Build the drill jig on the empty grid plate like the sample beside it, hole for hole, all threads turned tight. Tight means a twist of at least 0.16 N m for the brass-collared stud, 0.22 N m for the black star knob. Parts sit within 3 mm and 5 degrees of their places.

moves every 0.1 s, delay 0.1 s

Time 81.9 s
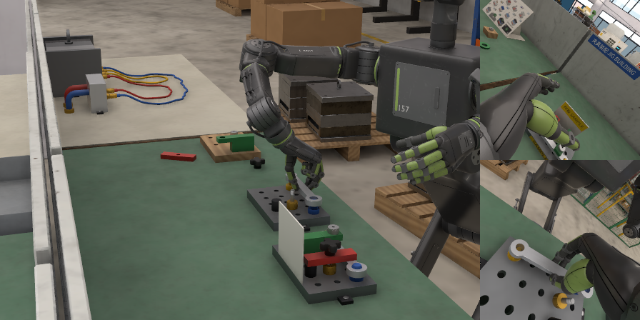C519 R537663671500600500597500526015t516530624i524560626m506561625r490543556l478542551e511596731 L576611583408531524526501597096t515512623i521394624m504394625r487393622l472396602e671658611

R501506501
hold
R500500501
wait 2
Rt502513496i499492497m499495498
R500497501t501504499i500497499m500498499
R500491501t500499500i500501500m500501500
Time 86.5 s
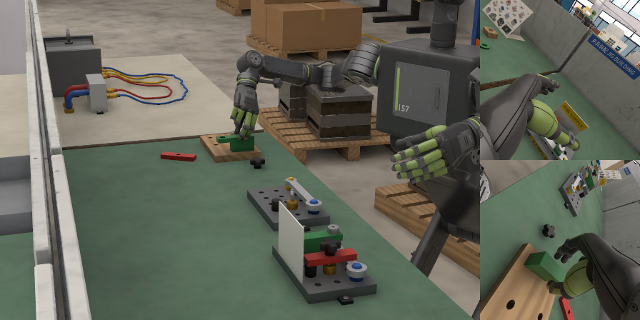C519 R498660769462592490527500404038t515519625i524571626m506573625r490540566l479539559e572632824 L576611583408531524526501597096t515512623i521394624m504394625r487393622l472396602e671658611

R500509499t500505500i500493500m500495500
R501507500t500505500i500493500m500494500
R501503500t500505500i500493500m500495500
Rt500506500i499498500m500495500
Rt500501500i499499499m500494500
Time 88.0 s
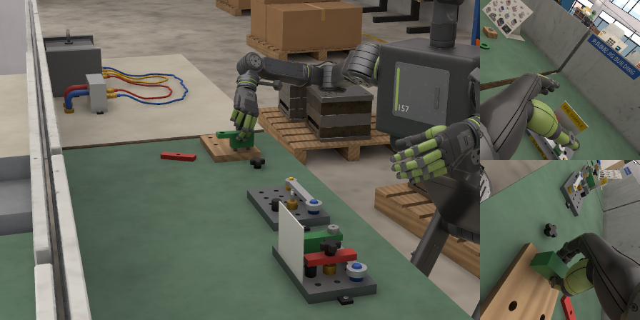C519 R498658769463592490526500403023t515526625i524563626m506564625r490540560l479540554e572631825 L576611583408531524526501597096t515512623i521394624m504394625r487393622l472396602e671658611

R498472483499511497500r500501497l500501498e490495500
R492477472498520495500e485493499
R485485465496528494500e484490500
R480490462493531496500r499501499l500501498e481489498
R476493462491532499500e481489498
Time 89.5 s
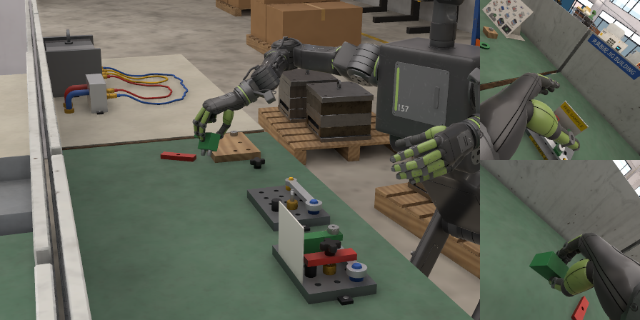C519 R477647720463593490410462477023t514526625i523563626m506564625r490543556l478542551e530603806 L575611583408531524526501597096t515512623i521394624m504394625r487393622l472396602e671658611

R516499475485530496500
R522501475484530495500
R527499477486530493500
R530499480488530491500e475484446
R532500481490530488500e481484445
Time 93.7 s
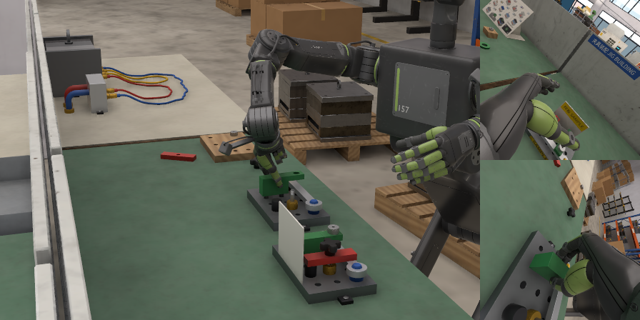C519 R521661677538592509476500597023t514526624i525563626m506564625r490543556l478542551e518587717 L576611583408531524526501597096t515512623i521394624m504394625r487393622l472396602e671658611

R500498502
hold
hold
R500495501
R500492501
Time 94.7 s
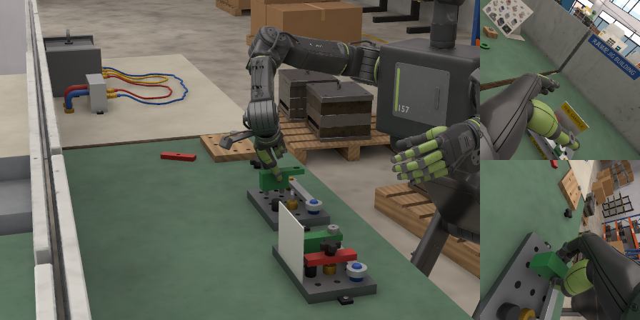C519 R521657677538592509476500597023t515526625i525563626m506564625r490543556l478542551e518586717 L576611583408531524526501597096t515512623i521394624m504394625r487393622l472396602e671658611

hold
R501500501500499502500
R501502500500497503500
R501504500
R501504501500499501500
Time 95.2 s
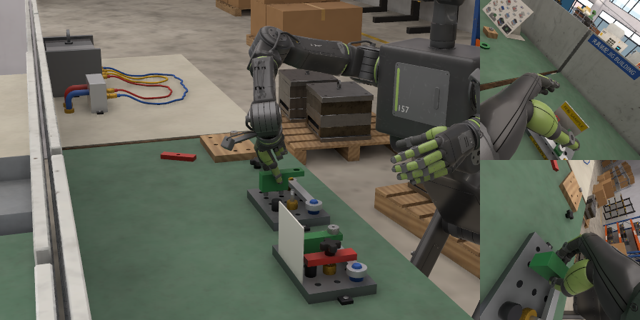C519 R521659677535593510474499596023t515526625i525563626m506564625r490543556l478542551e519586716 L576611583408531524526501597096t515512623i521394624m504394625r487393622l472396602e671658611

R500504502
R500503502
hold
hold
R500499501
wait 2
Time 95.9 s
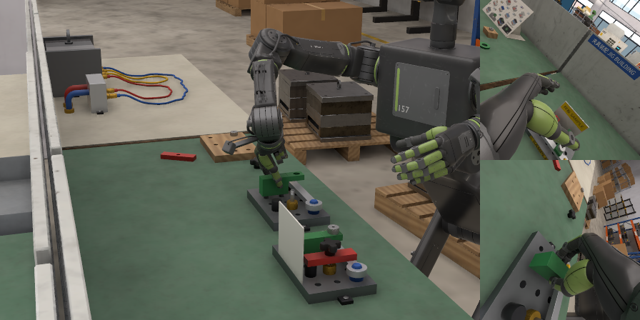C519 R521661677535593511473499596023t515526625i525563626m506564625r490543556l478542551e518587716 L576611583408531524526501597096t515512623i521394624m504394625r487393622l472396602e671658611

hold
R500501501
R500503501
R500505502
R500504502
R500502502
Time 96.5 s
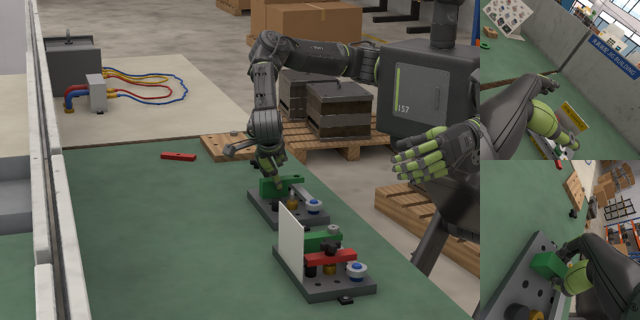C519 R521663677535593511473499596023t515526625i525563626m506564625r490543556l478542551e518588716 L576611583408531524526501597096t515512623i521394624m504394625r487393622l472396602e671658611

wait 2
Rt501512497i498493498m500496498
R500497501t499500500i500499500m500499500
R501491501t500498500i500502500m500502500
R500484502t500496500i500504500m500504500
R499477506498499502500t500491499i500513499m500511499r500499502l500499501e501482508
R497472513496496504500t500489499i499514499m500512500r500497503l501498505
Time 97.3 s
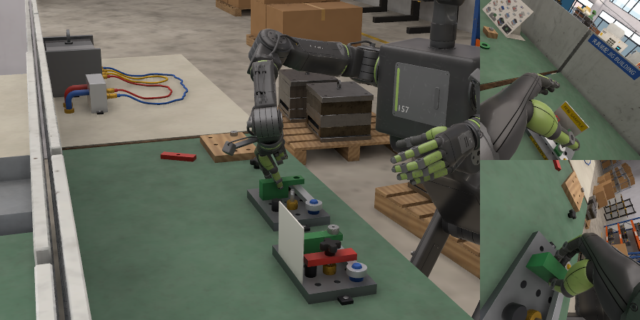C519 R521659677535593510473499596030t515522625i525566626m506567625r490543556l478542551e518584718 L576611583408531524526501597096t515512623i521394624m504394625r487393622l472396602e671658611

R491471523491491512500t500493499i499509499m500508500r500498506l500499504
R485474532487486520500t501500500r500499504l501498504
R478479536487482524500t500503500l500499504
R473484535489480525500r500500502l501499504
R468487534493478524500r500500502l500501503
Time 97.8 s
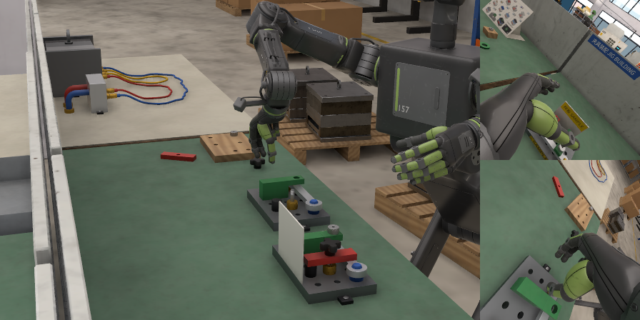C519 R511647690504600495451506587046t515516624i524577625m506576625r490541561l478539557e517569743 L576611583408531524526501597096t515512623i521394624m504394625r487393622l472396602e671658611

R464490536497476523500r500500502l501500502
R461492538501475522500r500500502e496522561
R459493541505473520500r500500502e496543572
R460494544509472516500r500500502e505553578
R464495547513472512500e519555579
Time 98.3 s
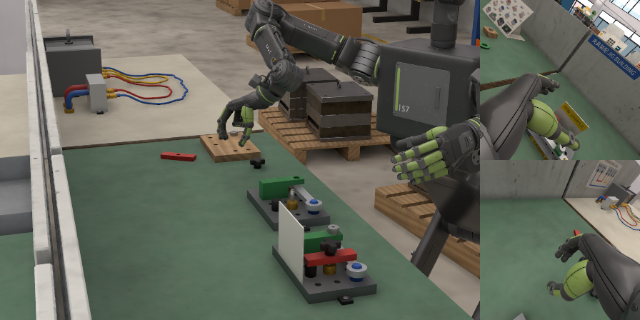C519 R489642709470595486418482555045t515516624i524577625m506576625r490541565l479539560e516583778 L576611583408531525526501597096t515512623i521394624m504394625r487393622l472396602e671658611

R473496550516471509500e535557580
R482497552517471506500
R494498554517471504500e562559566
R505500555517471501500e573556556
R516503557518470498500e579541544
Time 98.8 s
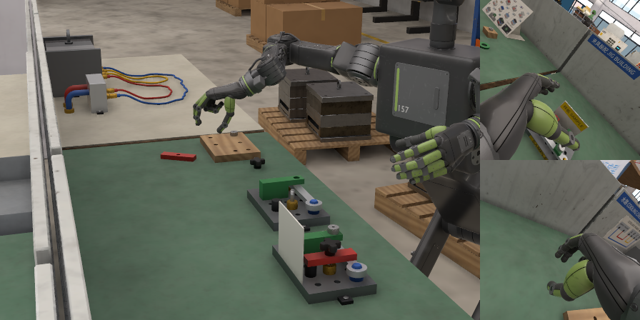C519 R478640736464593494407464498045t515516624i524577625m506576625r490541566l479539560e542613816 L576611583408531524526501597096t515512623i521394624m504394625r487393622l472396602e671658611

R523504557517471495500e579516535
R527505558515472492500e575485528
R528505557513473488500e565466520
R524504555509475487500
R519505552506477487500
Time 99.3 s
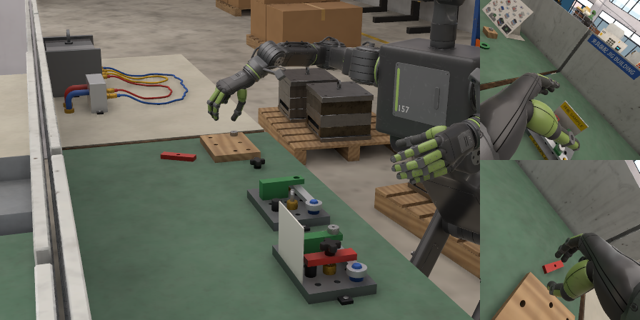C519 R490643767477597505419483444045t515516624i524577625m506576625r490541566l479539560e578608830 L576611583408531524526501597096t515512623i521394624m504394625r487393622l472396602e671658611

R513510554502478486500e515499501
R509514558499479486500e504508500
R503517556497483488500e492511499
R498519550497488492500
R495518539498493495500
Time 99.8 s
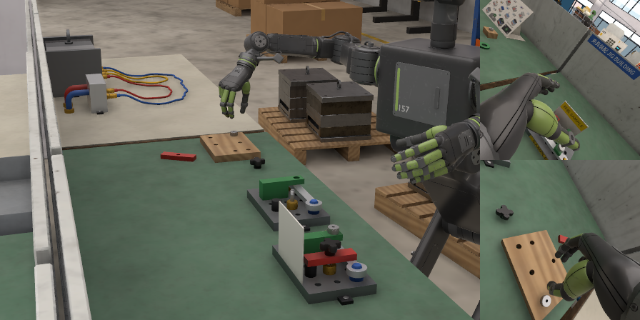C519 R495650797497600501441499419045t515516624i524577625m506576625r490541566l479539560e580610830 L576611583408531524526501597096t515512623i521394624m504394625r487393622l472396602e671658611

R496515527
R498508515
hold
hold
hold
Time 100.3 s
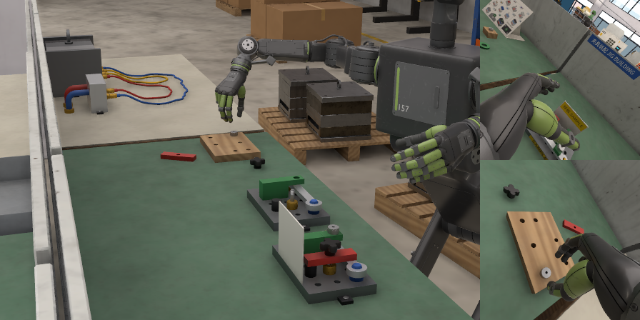C519 R493656808500600500444500417045t515516624i524577625m506576625r490541566l479539560e577611830 L576611583408531524526501597096t515512623i521394624m504394625r487393622l472396602e671658611

hold
hold
R500499498
R499499497
hold
hold
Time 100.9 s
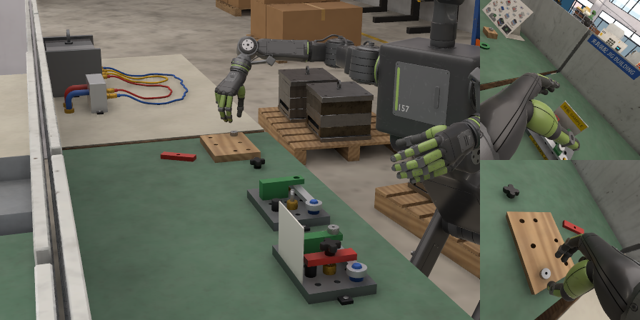C519 R492656807500600500444500417045t515516624i524577625m506576625r490541566l479539560e577611830 L576611583408531524526501597096t515512623i521394624m504394625r487393622l472396602e671658611

hold
R501508499t500505500i500495500m500495500
R501517499
R500519500m500495500
R500517500500500501500t500503500i500496500m500495500
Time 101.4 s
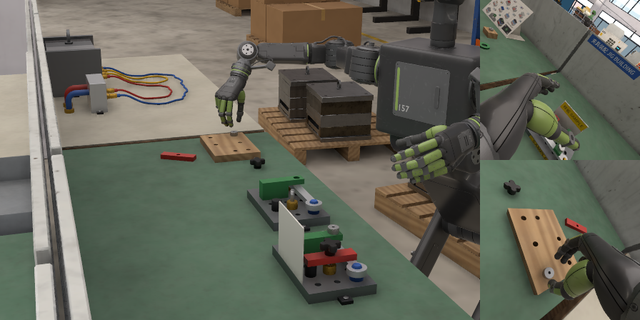C519 R492662807500600500444500417036t515521624i524572625m506572625r490541566l479539560e577613829 L576611583408531524526501597096t515512623i521394624m504394625r487393622l472396602e671658611

R500515499t500503500i500496500m500495500
R501512499t500503500i500496500m500495500
R501508499t500503500i500496500m500495500
R500506499t500503500i500496500m500495500
Rt500503500i500496500m500495500
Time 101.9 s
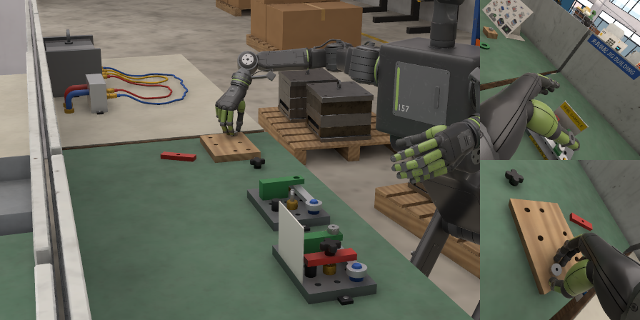C519 R492668807500600500444500417026t515525624i524566625m506564625r490541566l479539560e577614829 L576611583408531524526501597096t515512623i521394624m504394625r487393622l472396602e671658611

Rt500504500i500496500m500495500
Ri500496500m500495500
R501499499t500504500i500496500m500495500
Rt500499500i500495500m500500499
Ri500495500
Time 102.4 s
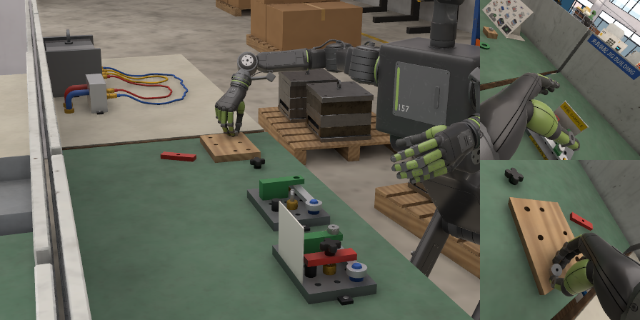C519 R492668807499600500444499417019t515527624i524561626m507560626r490541566l479539560e577615829 L576611583408531524526501597096t515512623i521394624m504394625r487393622l472396602e671658611

Rt500504499i500499499m500496498
R501499499t501509498i499497498m500494498r500500498l500501498
R501495499t501510498r500500497l501500497
R501491499
R500486499r500500497l501500497
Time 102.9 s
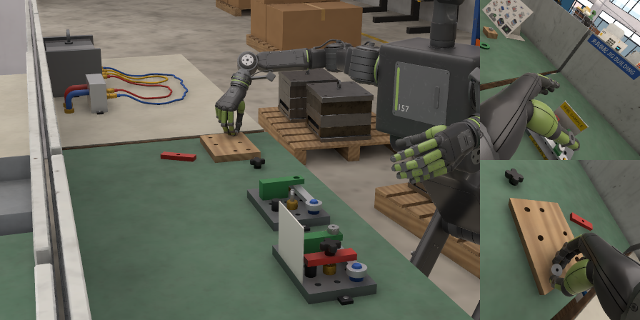C519 R492667807500600500444500417017t515528624i524561625m507559625r490540563l479539557e578614829 L576611583408531524526501597096t515512623i521394624m504394625r487393622l472396602e671658611

R501481498m499494498r500500497
R503476490502498502500i499496499l500500498
R506473481503496504500t500510498r500500497l500500498
R509475471505493508500t500511498i499495499m500494498l500500498
R512479463507491512500r500501497l500501498e519501501
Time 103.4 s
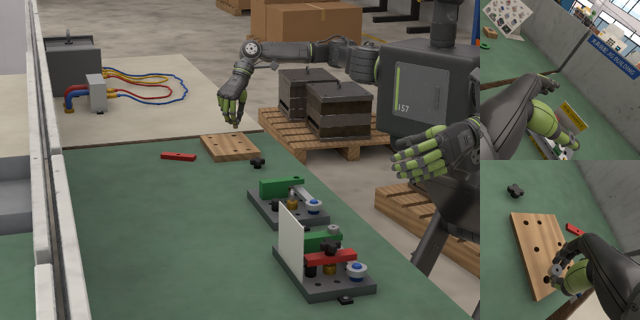C519 R495655800493600504449500414017t515528624i523560625m506559625r490540559l479539554e581611830 L576611583408531524526501597096t515512623i521394624m504394625r487393622l472396602e671658611

R515482456507488513500t500511497l500501498e517504500
R516484454506487512500m500493497e510503499
R515485451504485510500r499501499l500501499e505501500
R516487448503484507500e498500501
R516488447502484505500e488499500
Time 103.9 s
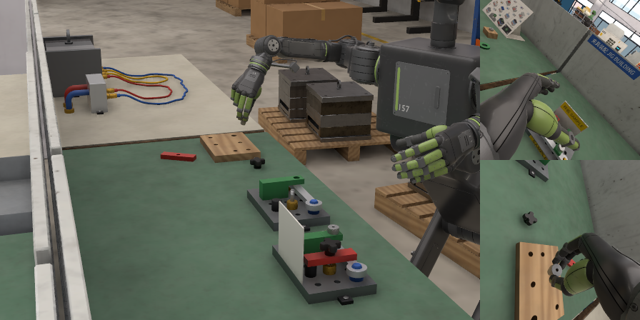C519 R503647776471595509472500404017t515528624i523560625m507559626r490542557l478541552e586612830 L576611583408531524526501597096t515512623i521394624m504394625r487393622l472396602e671658611

R516489447500484502500m499493497r500501499l500501499e481498500
R515490447499484501500e473498498
R515491447499484500500
R516493447498484500500
R516494447497484499500
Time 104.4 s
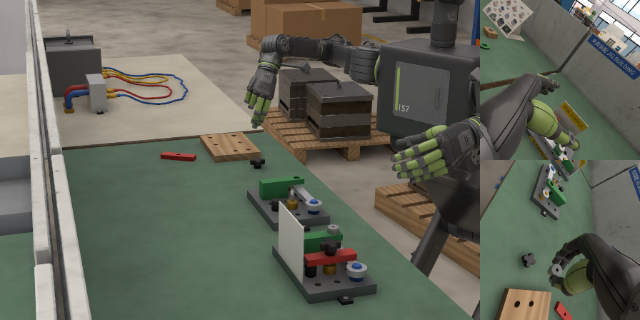C519 R512643748467594499501499400016t515528624i523560625m506559626r490542556l478542551e571610829 L576611583408531524526501597096t515512623i521394624m504394625r487393622l472396602e671658611

R515495447498485498500
R514496447498486496500
R514498447499486493500
R514499446500486491500
R514501446502488490500
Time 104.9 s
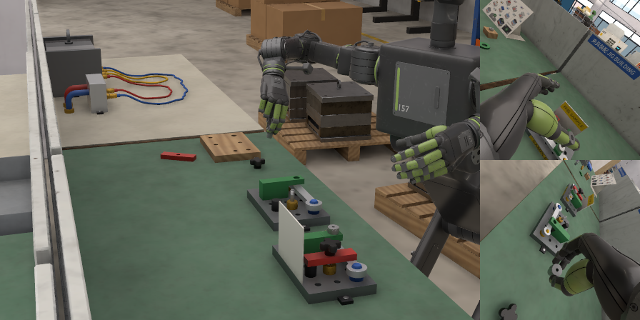C519 R522641719478597490528496404016t515528624i523560625m506559626r490542556l478542551e544605817 L576611583408531524526501597096t515512623i521394624m504394625r487393622l472396602e671658611

R514504446504489489500t499511497i500496499r500501500
R514506446505491489500
R515509447506492490500e453494442
R515512450505494493500e462495443
R513514455504496495500e471498449
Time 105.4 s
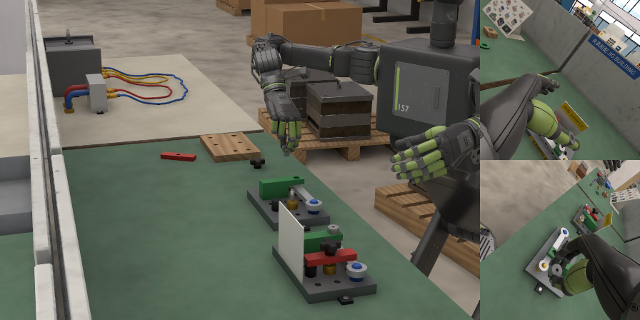C519 R530646691497600498543499410016t515528624i524560625m506559626r490543556l478542551e517602788 L576611583408531524526501597096t515512623i521394624m504394625r487393622l472396602e671658611

R511514466e482501461
R508511476
R505506489
hold
Ri499497499m499492496
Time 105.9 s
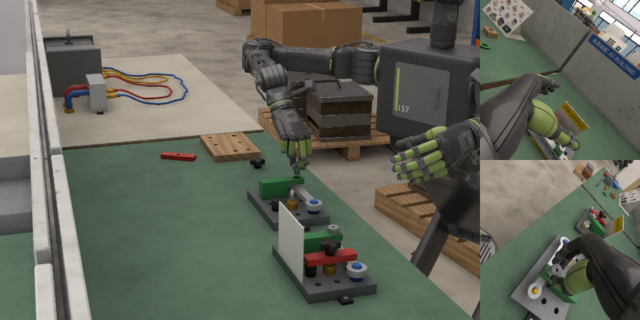C519 R534651680500600500544500410016t515528624i524560625m506559626r490543556l478542551e512602775 L576611583408531524526501597096t515512623i521394624m504394625r487393622l472396602e671658611

hold
hold
hold
hold
R501499502
hold
